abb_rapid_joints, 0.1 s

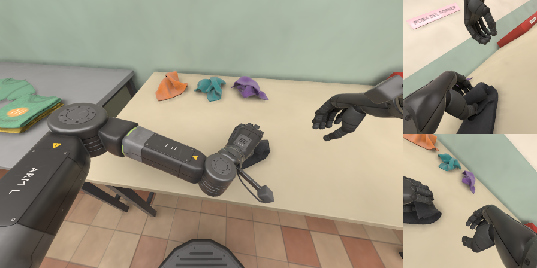R joints 118 81 -75 127 82 -87 47, 446 -326 137, 0 0 -100, 100 -1 0, 25, tips 15 27 124, 21 67 125, 4 67 125, -13 68 121, -28 69 110. L joints 103 9 -102 117 4 -69 96, 480 -173 37, 49 -39 -78, -61 49 -63, 34, tips 15 -22 124, 21 -71 125, 4 -71 125, -12 -72 121, -27 -74 109. Torso joints 131. Base. Head 0 34. Camera 205 -3 399, 66 0 -75, 0 -100 0
T_ROB_R: MoveAbsJ [118.5,80.5,-74.6,127.4,82.4,-86.8,46.8], vmax, fine, tool0;
T_ROB_R: g_MoveTo 25.1;
T_ROB_R: Set_thumb [14.9,26.7,124.2];
T_ROB_R: Set_index [21.0,66.9,125.4];
T_ROB_R: Set_middle [4.0,66.8,125.2];
T_ROB_R: Set_ring [-12.6,67.6,121.3];
T_ROB_R: Set_little [-27.5,69.4,109.6];
T_ROB_L: MoveAbsJ [102.6,9.0,-102.3,117.3,3.6,-68.7,95.9], vmax, fine, tool0;
T_ROB_L: g_MoveTo 33.8;
T_ROB_L: Set_thumb [15.1,-22.4,124.3];
T_ROB_L: Set_index [21.0,-71.0,125.3];
T_ROB_L: Set_middle [4.2,-71.4,125.4];
T_ROB_L: Set_ring [-12.5,-71.8,121.3];
T_ROB_L: Set_little [-27.3,-73.8,108.9];
Set_torso [131.4];
Set_base [0.0,0.0,0.0];
Set_head [-0.1,34.4];

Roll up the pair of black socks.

T_ROB_R: Set_thumb [15.0,26.1,124.8];
T_ROB_R: Set_index [21.1,67.7,125.4];
T_ROB_R: Set_little [-27.5,69.6,109.7];
T_ROB_L: MoveAbsJ [104.5,11.2,-102.8,119.3,6.0,-65.1,95.5], vmax, fine, tool0;
T_ROB_L: g_MoveTo 34.4;
T_ROB_L: Set_thumb [15.4,-22.5,124.8];
T_ROB_L: Set_middle [4.3,-71.7,125.5];
T_ROB_L: Set_ring [-12.4,-71.5,121.2];
T_ROB_L: Set_little [-27.7,-73.1,109.6];
Set_base [-0.1,0.1,0.0];
